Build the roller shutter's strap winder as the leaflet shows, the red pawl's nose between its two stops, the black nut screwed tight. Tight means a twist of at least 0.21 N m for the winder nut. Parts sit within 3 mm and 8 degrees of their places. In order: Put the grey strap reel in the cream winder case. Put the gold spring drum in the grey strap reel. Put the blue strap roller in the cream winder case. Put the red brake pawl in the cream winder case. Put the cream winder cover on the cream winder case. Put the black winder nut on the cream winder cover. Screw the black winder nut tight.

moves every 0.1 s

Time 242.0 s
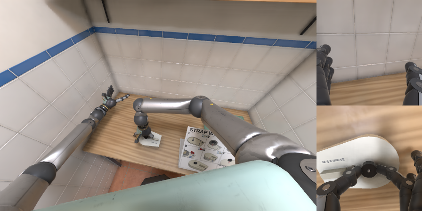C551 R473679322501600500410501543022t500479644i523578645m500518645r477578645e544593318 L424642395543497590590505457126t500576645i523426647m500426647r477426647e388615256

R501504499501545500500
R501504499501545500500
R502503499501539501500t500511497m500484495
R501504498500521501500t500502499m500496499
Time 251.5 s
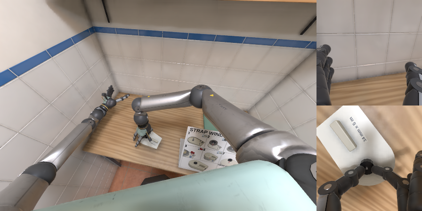C551 R473676322500600500416500446011t500483643i523586642m500511644r477579645e542581323 L424642395543497590590505457126t500576645i523426647m500426647r477426647e388615257

R503506499500506499500
R503505499500505500500
R503505499500504500500
R503505499500504500500
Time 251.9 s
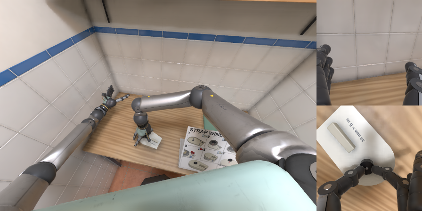C551 R473676322501600500413501451011t500483643i523586642m500511644r477578645e542581322 L424642395543497590590505457126t500576645i523426647m500426647r477426647e388615257

R503505499500504500500
hold
R503505499499503500500
R503505499499504500500
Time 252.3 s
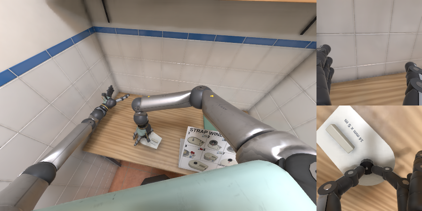C551 R473676322500600500411500455011t500483643i523586642m500511644r477578645e542582322 L424642395543497590590505457126t500576645i523426647m500426647r477426647e388615257

R503505499500504500500
R503506499500504499500
R503505499500504499500
R503505499500504500500
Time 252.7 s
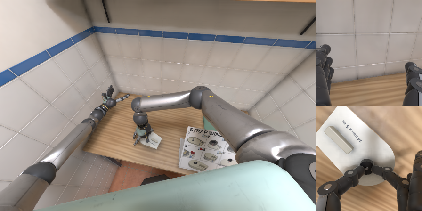C551 R473676322501600500409501459011t500483643i523586642m500511644r477578645e542582322 L424642395543497590590505457126t500576645i523426647m500426647r477426647e388615257

R503506499500506500500
R503506499500508500500
R503505499500507500500
R503505499499505500500
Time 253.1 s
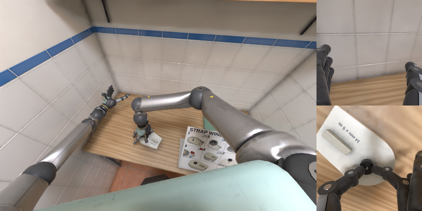C551 R473676323501600501406501467011t500483643i523586642m500511644r477578645e542583322 L424642395543497590590505457126t500576645i523426647m500426647r477426647e388615257

R503505499499504500500
R503506498500504500500
R503506498500504500500
R503505498500504500500
